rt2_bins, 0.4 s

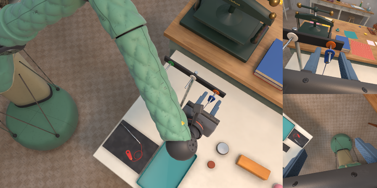R 737 121 717, 0 0 -100, 0 -100 0, 110. L 603 871 499, -53 78 -34, 83 56 -1, 40. Camera 786 568 1289, -33 11 -94, 34 94 -1

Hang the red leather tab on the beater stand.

0 128 128 128 128 128 128 0 143 99 119 126 119 131 162
